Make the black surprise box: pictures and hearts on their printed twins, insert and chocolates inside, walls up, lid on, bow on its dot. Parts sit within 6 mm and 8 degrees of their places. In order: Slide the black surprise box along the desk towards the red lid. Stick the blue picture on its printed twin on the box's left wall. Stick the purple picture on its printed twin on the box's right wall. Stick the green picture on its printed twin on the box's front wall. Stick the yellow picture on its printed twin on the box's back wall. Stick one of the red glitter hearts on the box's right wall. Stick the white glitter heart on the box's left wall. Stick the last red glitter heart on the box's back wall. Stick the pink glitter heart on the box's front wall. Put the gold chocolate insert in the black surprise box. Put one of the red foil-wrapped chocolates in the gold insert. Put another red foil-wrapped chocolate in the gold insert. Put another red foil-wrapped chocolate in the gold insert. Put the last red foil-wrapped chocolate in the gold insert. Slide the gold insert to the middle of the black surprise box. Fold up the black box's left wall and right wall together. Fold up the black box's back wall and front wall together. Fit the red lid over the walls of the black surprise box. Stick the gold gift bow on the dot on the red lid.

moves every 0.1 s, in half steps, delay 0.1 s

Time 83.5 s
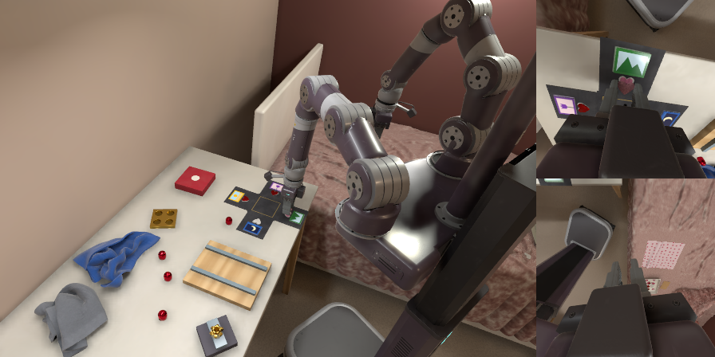C539 R605662512500600500518500598020e623545479 L534725479500600500464500407028e539600464

L500514498500500500505
hold
hold
L500492498
L500488498502500500479
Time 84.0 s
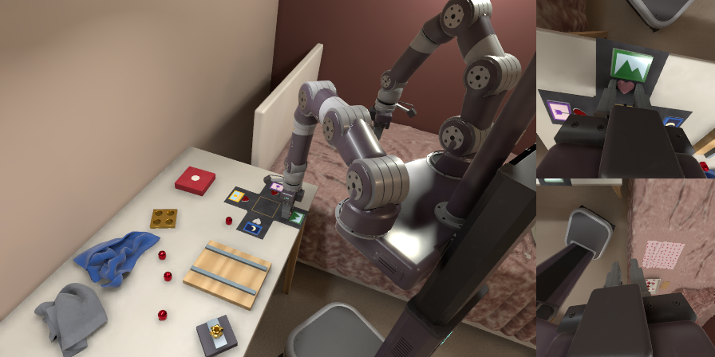C539 R605662512500600500518500598020e623545479 L534726479500600500464500407033e539601464

L500490498
hold
hold
hold
L500506498
L500512498
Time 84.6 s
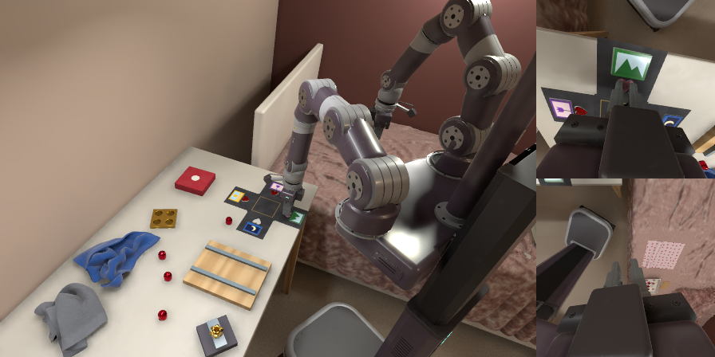C539 R605662512500600500518500598020e623545479 L534726479500600500464500407012e539600464

L500510498
hold
hold
hold
L500486500
L498462498500498500500
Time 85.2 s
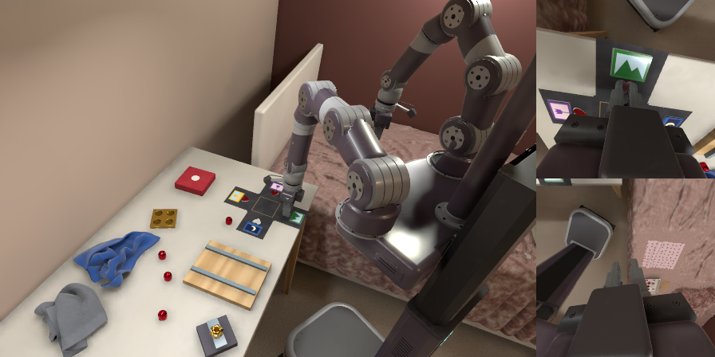C539 R605662512500600500518500598020e623545479 L534725479500600500464500407012e539601464

L488424494500490500500
L470404488500478500500
L432424476500452500500
L394460464498426500500
L372484458498412500500
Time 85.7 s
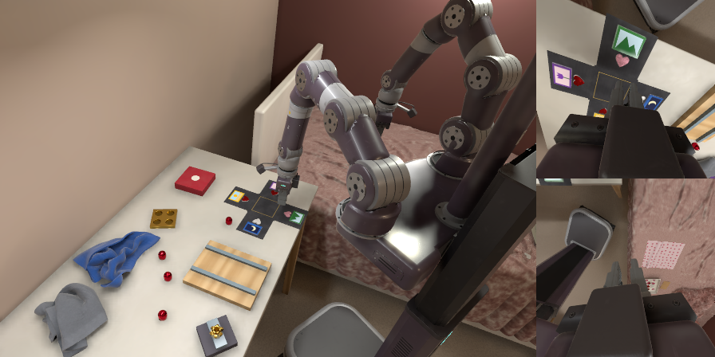C539 R605662512500600500518500598020e623545479 L518708473500600500503500400012e530585456

L368492456500408500500
L370494454500408502500
L370494454498408502500
L370492454498406502500
L370492454498406502500
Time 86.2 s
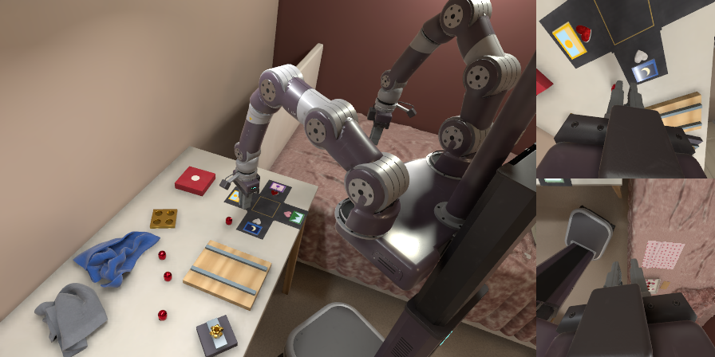C539 R605662512500600500518500598020e623545479 L488707463501600500570500428012e510587442

L368492456500408502500
L370494456500410502500
L382494460500416502500
L400494464498428502500
L428496474498448502500
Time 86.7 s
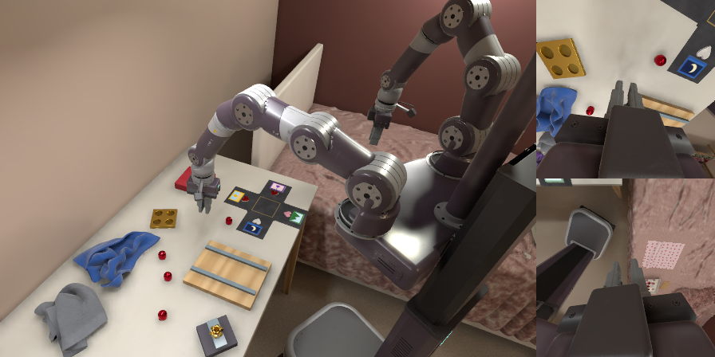C539 R605662512500600500518500598020e623545479 L455705452501600500600499500012e497597430

L456496484500468502500
L480498492500484502500
hold
hold
hold
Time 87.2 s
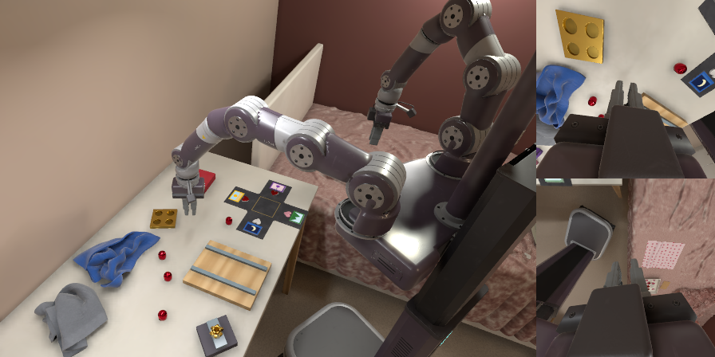C539 R605662512500600500518500598020e623545479 L451705451500600500599500510012e495600428

hold
hold
L504496500
hold
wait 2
B504502500
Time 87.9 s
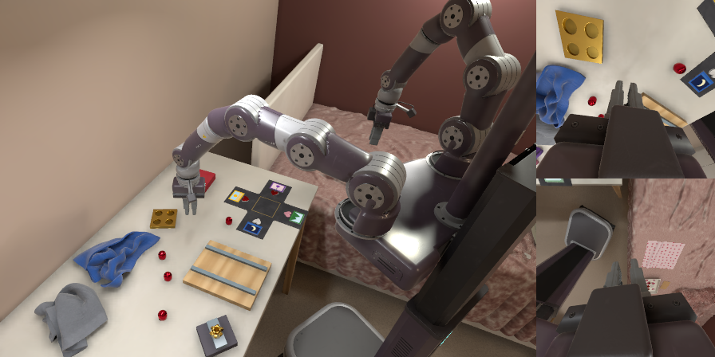C539 R605662512500600500518500598020e623545479 L451705451500600500599500510012e495600428

B515507502
B529513503
B541519505
B547522505
B546521505
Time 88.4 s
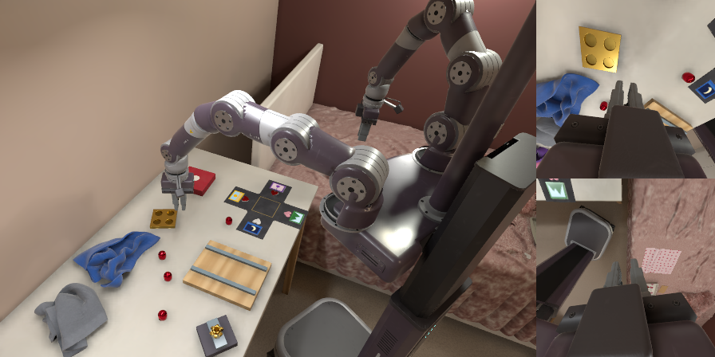C539 R589662520500600500517500599020e607545487 L435705457500600500599500511012e480600434

B537517504
B523511503
hold
hold
hold
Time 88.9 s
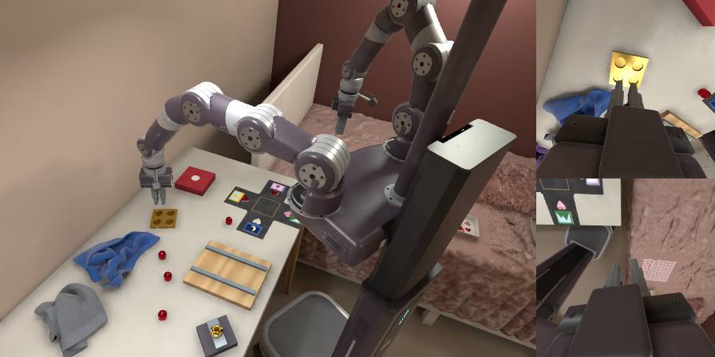C539 R577662524500600500516500599020e596545491 L424705461500600500599500512012e469599438

hold
hold
hold
hold
hold
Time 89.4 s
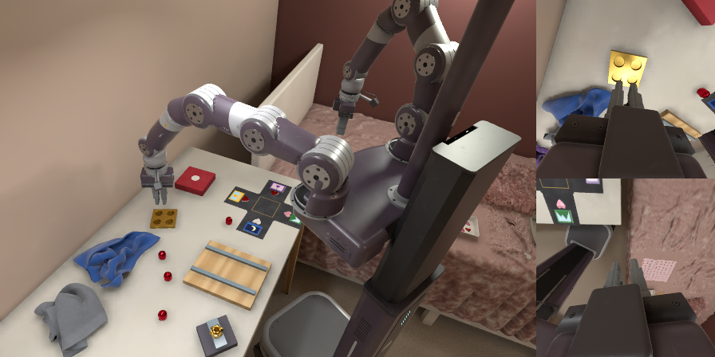C539 R577662525500600500516500599020e596545492 L424706461500600500599500512012e469600438

hold
hold
L502516500500500500540
L502534500500500500540
L502550498500500500540
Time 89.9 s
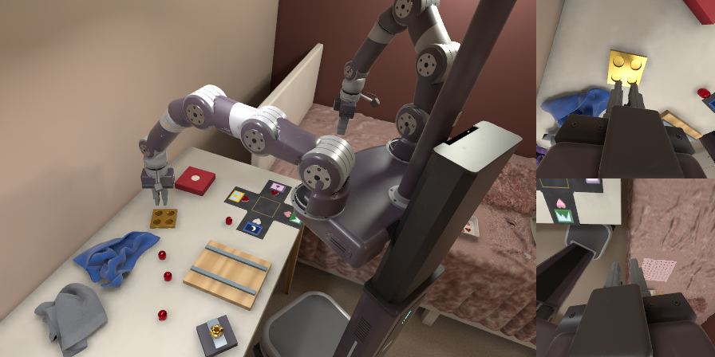C539 R577662525500600500516500599020e596545492 L425709461500600500599500512045e469603439

L502554498500500500540
L504544498500500500540
L502524500
L502508500
hold
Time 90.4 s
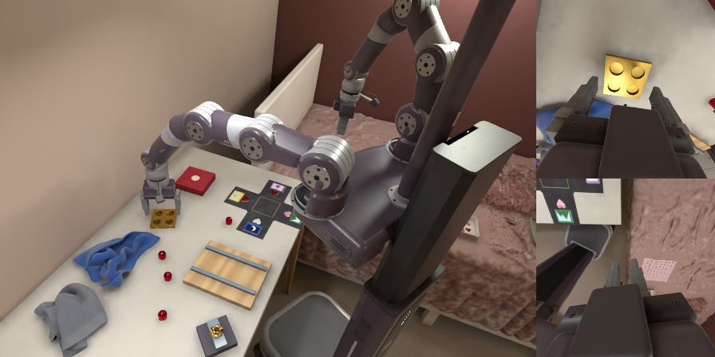C539 R577662525500600500516500599020e596545492 L424718461501600500599500512094e469612439

hold
hold
hold
L500510500
L500522500
L502534500
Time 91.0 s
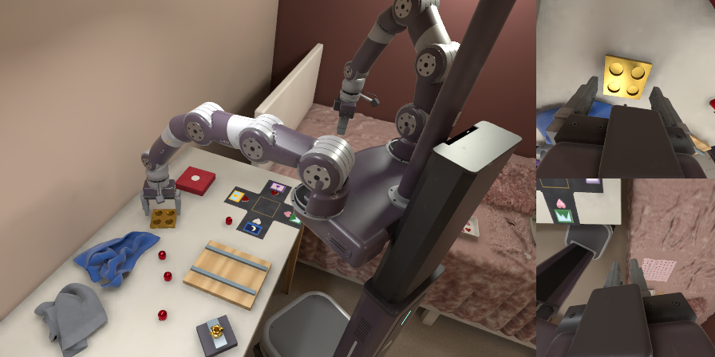C539 R577662525500600500516500599020e596545492 L424720461501600500599500512094e469615439

L502538500
L502528500
L502514500
hold
hold
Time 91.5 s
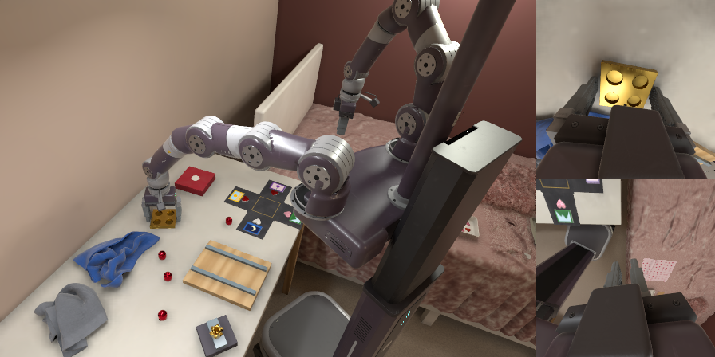C539 R577662525500600500516500599020e596545492 L424727461500600500599500512094e469622438

hold
L500498498500500500488
hold
hold
L502498500
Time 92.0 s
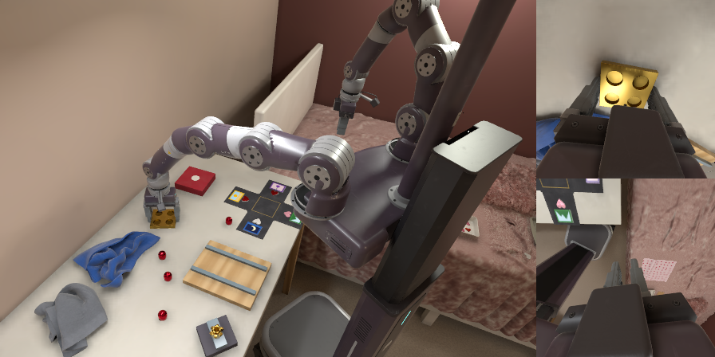C539 R577662525500600500516500599020e596545492 L424727461500600500599500512084e469622438

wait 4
L502478498
L506456500
L520426504502504502500
L544410510500508500500
L580430522500512500500
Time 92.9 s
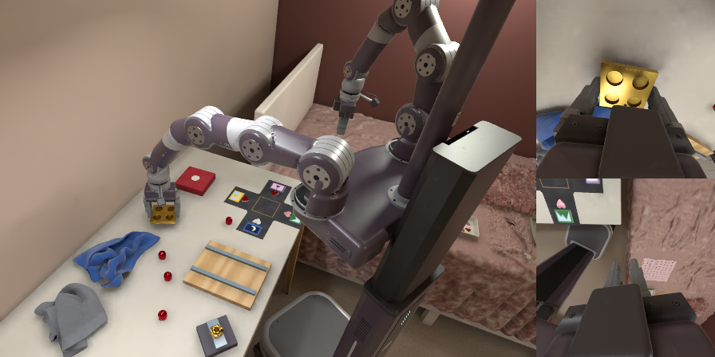C539 R577662525500600500516500599020e596545492 L427717462499600500599501510084e470605440

L614468532500518498500
L632492536500520498500
L634496536500520498500
L636498536500520498500
L636498536500522498500
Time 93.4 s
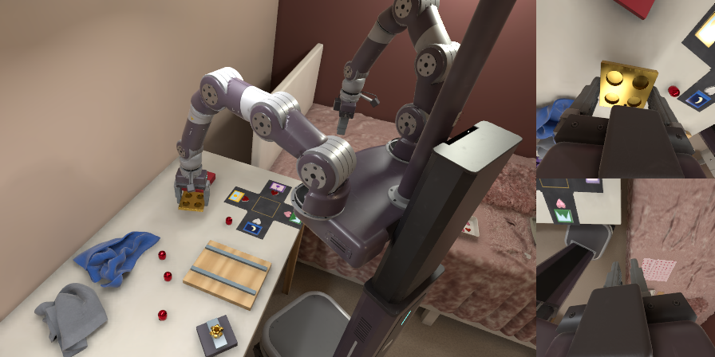C539 R577662525500600500516500599020e596545492 L456710470499600500600501495084e482590452

L636498536500522498500
L634498536500522498500
L634500536500520498500
L634500536500520498500
L634504536500520498500
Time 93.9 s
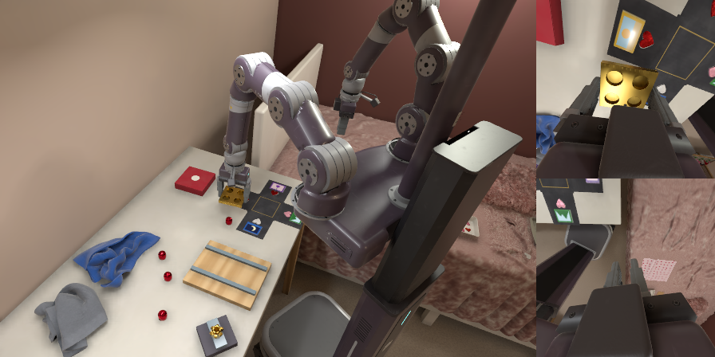C539 R577662525500600500516500599020e596545492 L490710480499600500597501476084e503586466

L626510532500520498500
L594532524500516500500
L558550514
L526548506500504498500
L508530500
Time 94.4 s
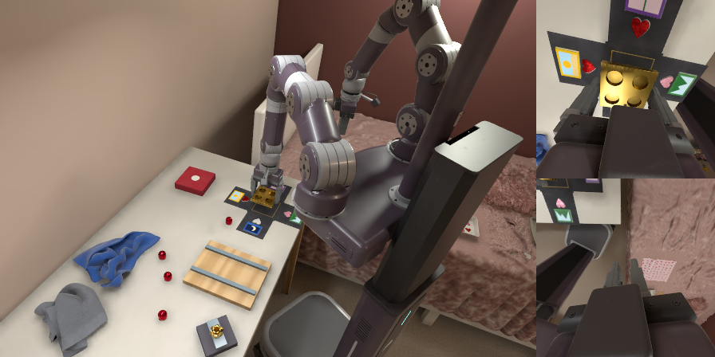C539 R578662525500600500516500599020e596545492 L514718487499600499593500464084e518593474

L500512498
L500502498502500500500
hold
hold
hold
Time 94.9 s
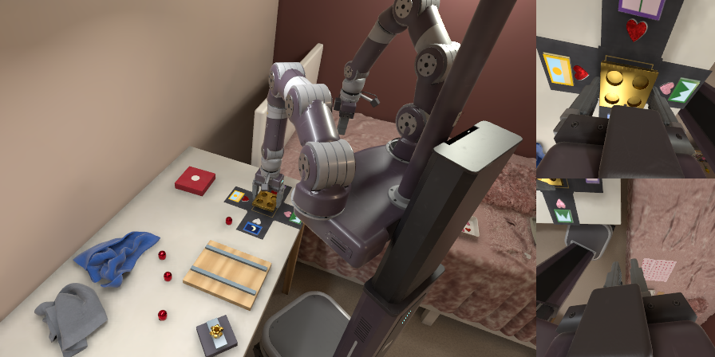C539 R578662525500600500516500599020e596545492 L514720487500600500593500464084e518595475

L500500498
hold
L500500496
hold
hold
hold
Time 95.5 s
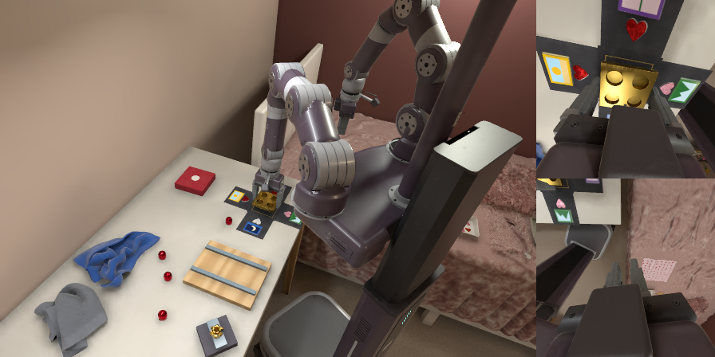C539 R578662525500600500516500599020e596545492 L514721486500600500593500464084e518595475

L500508498
L500518498
L500524496
L500526498
L500520496
L500510498500500500510
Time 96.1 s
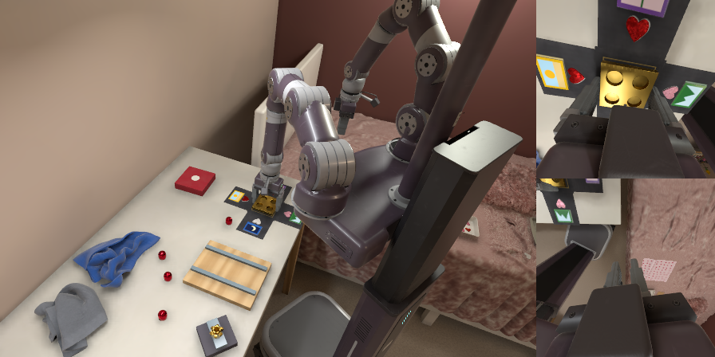C539 R578662525500600500516500599020e596545492 L514726486500600500593500464084e518601475

hold
hold
hold
hold
hold
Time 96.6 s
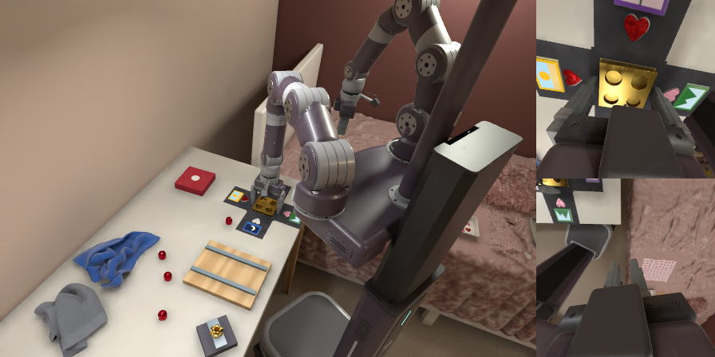C539 R578662525500600500516500599020e596545492 L514727486500600500593500464094e518601476

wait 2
L500482498
L496460496
L482430486
L462414470500500500460
L432434450500500500460
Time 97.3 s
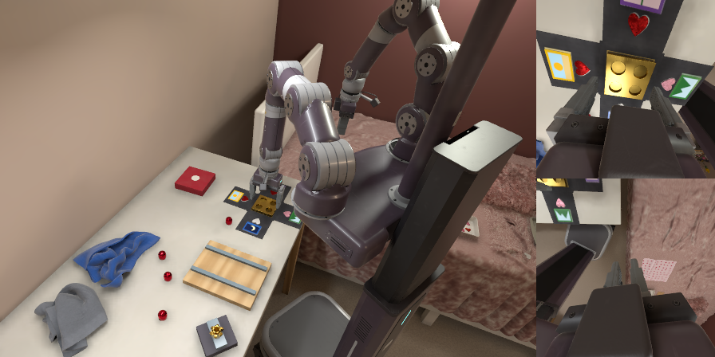C539 R578662525500600500516500599020e596545492 L510714484500600500593500464088e515589472

L406466430500500500460
Re500500498 L394490420500500500485e398488450
Re500500498 L394500422e398500448
L414514436
L436524454
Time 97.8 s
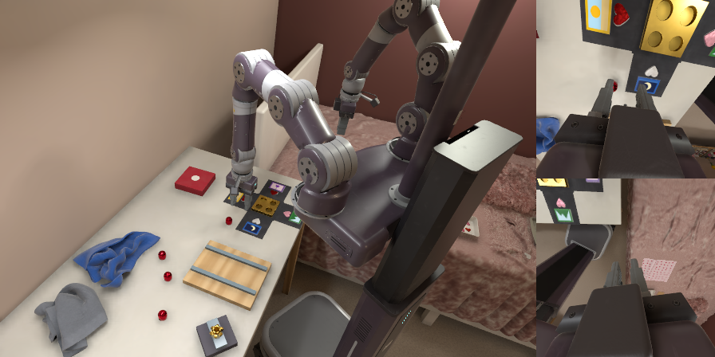C539 R577662525500600500516500599020e596545492 L487712465500600500593500464042e492585459

L462524476
L482518492
L494508502
hold
hold
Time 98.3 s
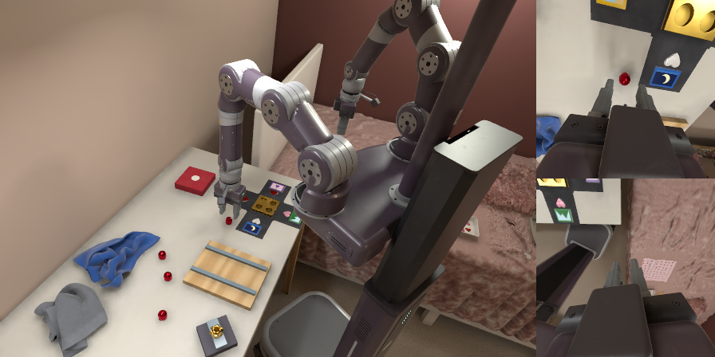C539 R577662525500600500516500599020e596545492 L482716462500600500593500464042e488590456

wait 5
L502498500
hold
hold
hold
L500510498500500500497
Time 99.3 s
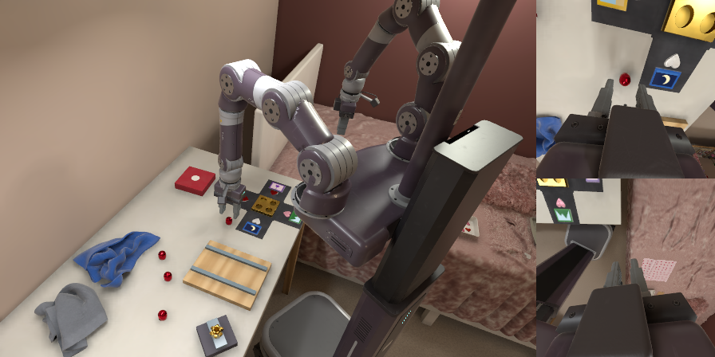C539 R577662525500600500516500599020e596545492 L481716462500600500593500464042e488590456

L500524498500500500496
L500536498
L500538500500500500497
L500528500
L500512500500500500497
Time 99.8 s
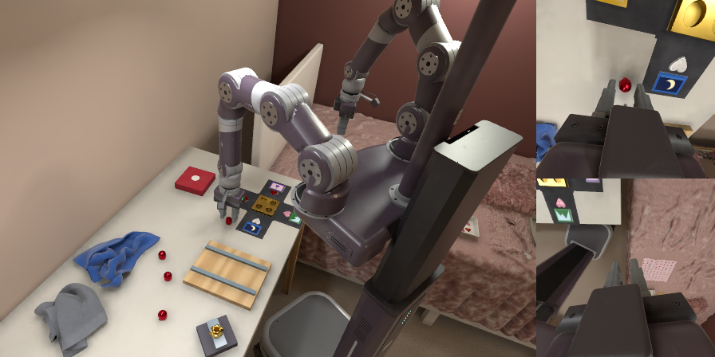C539 R577662525500600500516500599020e596545492 L481723463500600500593500464035e487598457

L500502498
L500498498500500500497
hold
L502498500500500500497
hold
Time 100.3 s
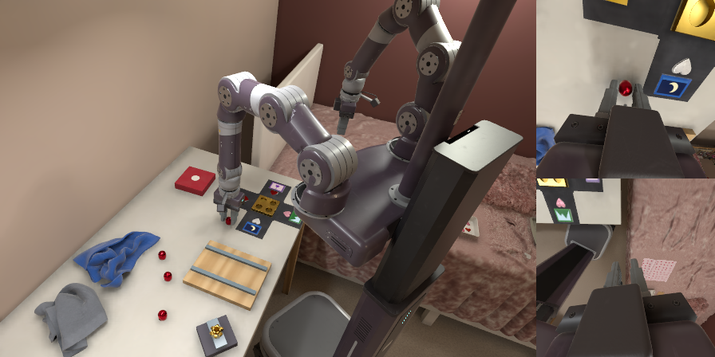C539 R577662525500600500516500599020e596545492 L481724462500600500593499464026e487598457

L502500498502500502497
hold
L500498498500500500500
hold
hold
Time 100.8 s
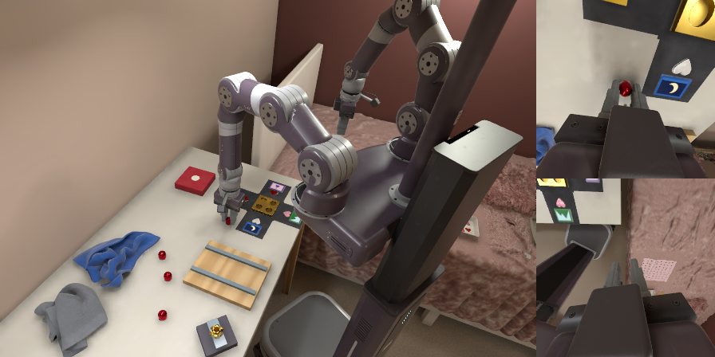C539 R577662525500600500516500599020e596545492 L481724463500600500593500464024e487598457

L502478500
L506454502
L530432518
L560426538
L590450558
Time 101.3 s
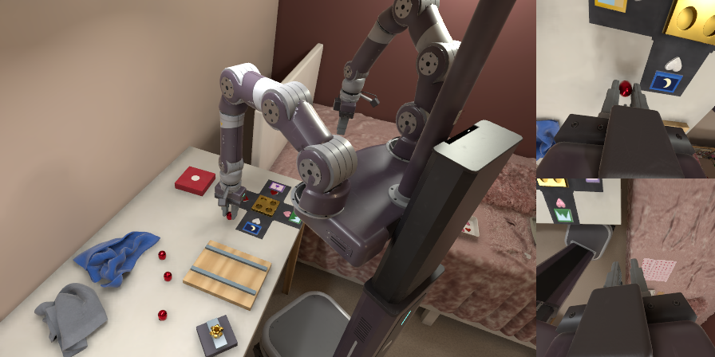C539 R577662525500600500516500599020e596545492 L485714465500600500593500464024e494586459

L612480572
L624498578
L622504576
L602516566
L578526550
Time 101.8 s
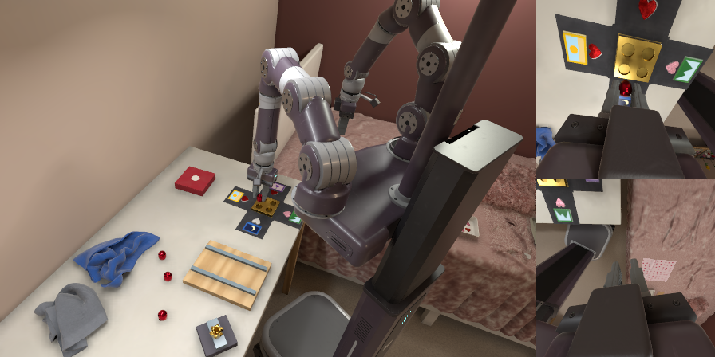C539 R578662525500600500516500599020e596545492 L513710484500600500593500464024e519586473

L544528528
L518524510
L504516500
hold
hold
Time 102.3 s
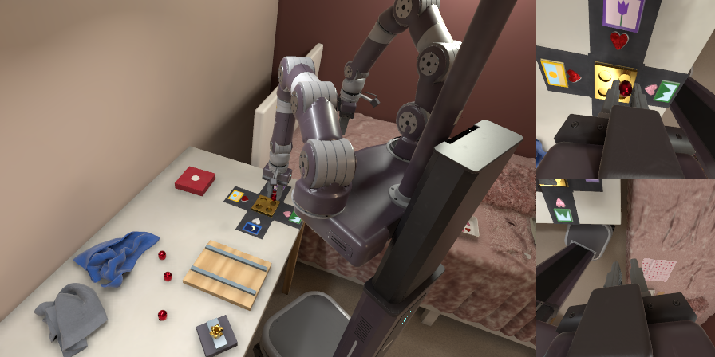C539 R577662525500600500516500599020e596545492 L521716489500600500593500464024e524591476

hold
hold
hold
hold
L500510498
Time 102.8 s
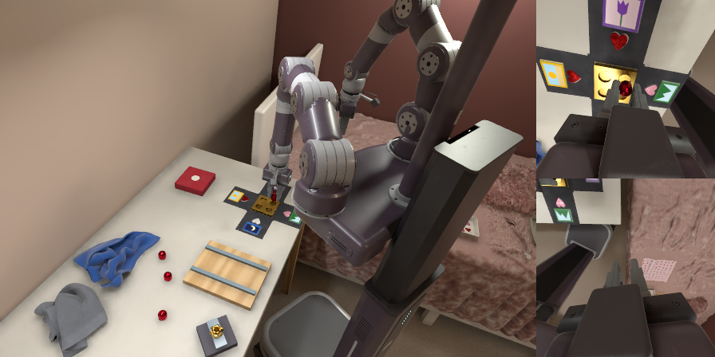C539 R578662525500600500516500599020e596545492 L521716489500600500593500464024e524591476

L498522498
L498530498
L500530500
L500522498
L500512498500500500506
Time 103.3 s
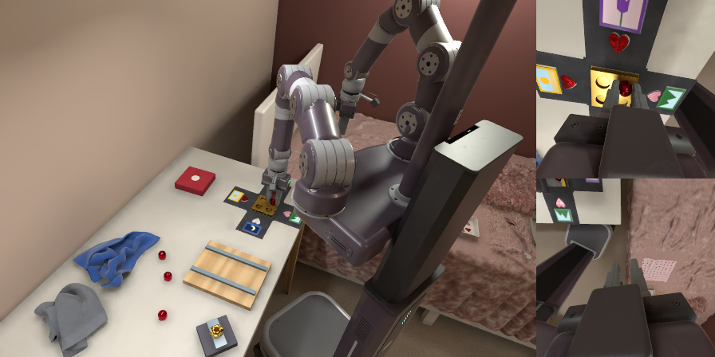C539 R578662525500600500516500599020e596545492 L521723489500600500593500464028e524598477

hold
hold
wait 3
L500478496
L492454492500498500500
L466434472500494500500
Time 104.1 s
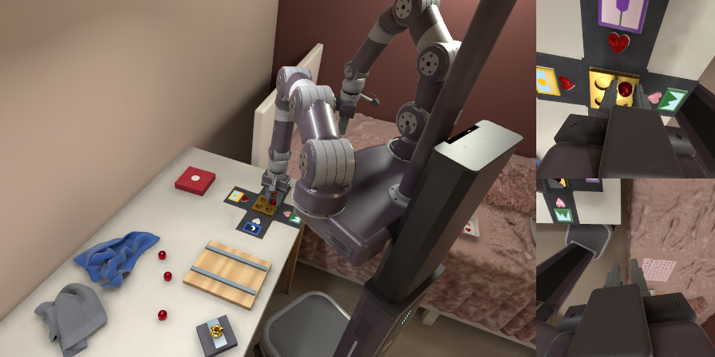C539 R578662525500600500516500599020e596545492 L521721489500600500593500464030e523594476

L436430448500488500500
L408452426500484500500
L392480414500482500512
L386498406500480500500
L386500406500480500500
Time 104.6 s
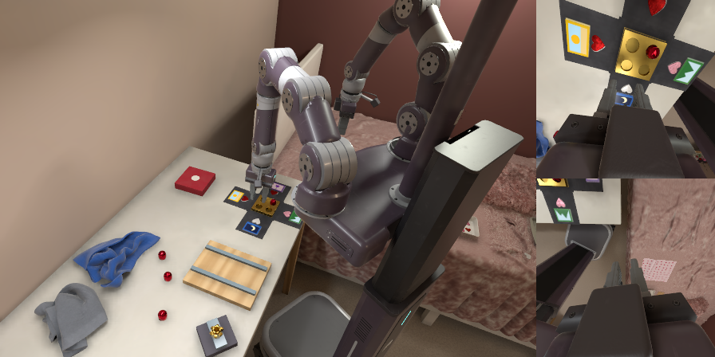C539 R578662525500600500516500599020e596545492 L500710473500600500597500475042e502584464

L384500408500480500500
L384498408500480500500
L382498410498480500500
L380498412498480500500
L378498412500480500500
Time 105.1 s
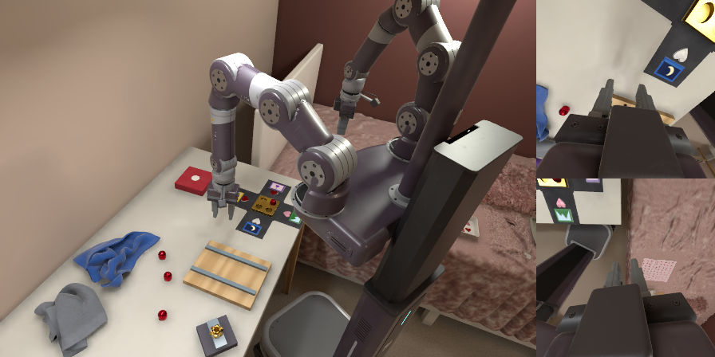C539 R577662525500600500516500599020e596545492 L471710449500600500600500493042e477584442

L378498410500480502500
L382498408500480502500
L388502408498480502500
L402512420498482502500
L424524438498486502500
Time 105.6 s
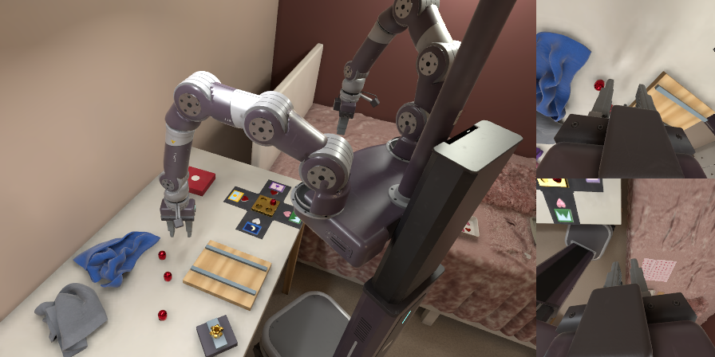C539 R577662525500600500516500599020e596545492 L441710427501600500599499510042e465590419

L456526464
L482522484
L498512496
hold
hold
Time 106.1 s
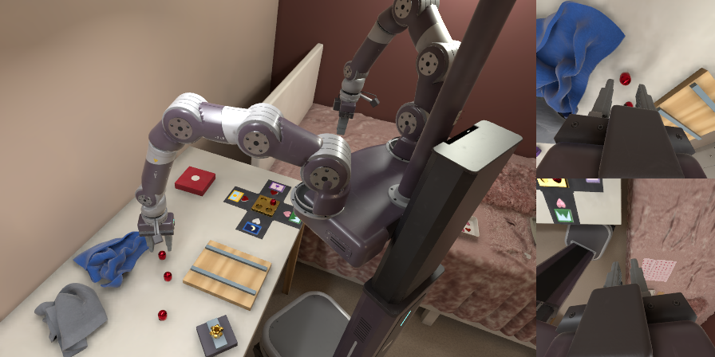C539 R577662525500600500516500599020e596545492 L433716420500600500599500515042e463596416

hold
hold
L500510500500500500497
L500522500500500500496
L502534500
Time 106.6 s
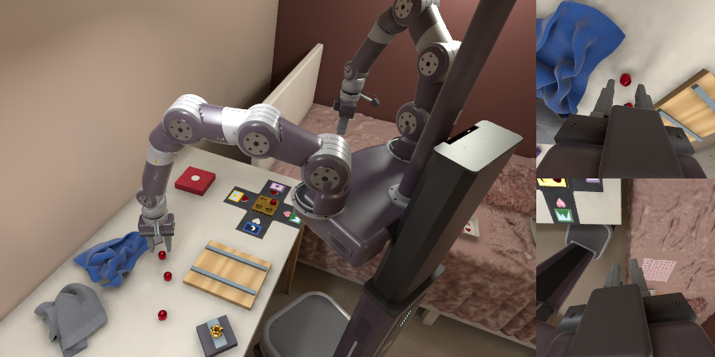C539 R577662525500600500516500599020e596545492 L433718420500600500599500515038e462598416

L502536498500500500497
L502528498
L502512500500500502497
L502502500
L504498500500500500497
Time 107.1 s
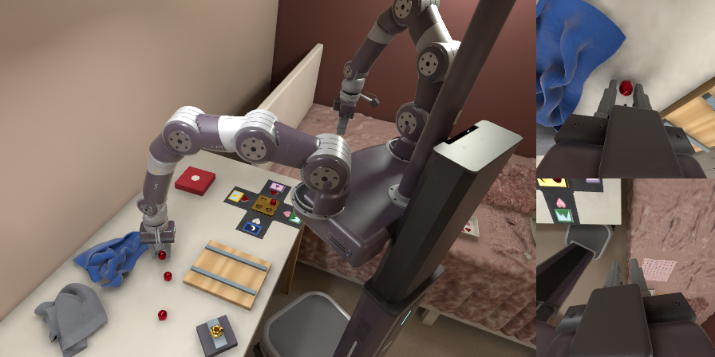C539 R577662525500600500516500599020e596545492 L433724420500600500599500515032e462604416

hold
L502498500500500500497
hold
L502498500500500500497
hold
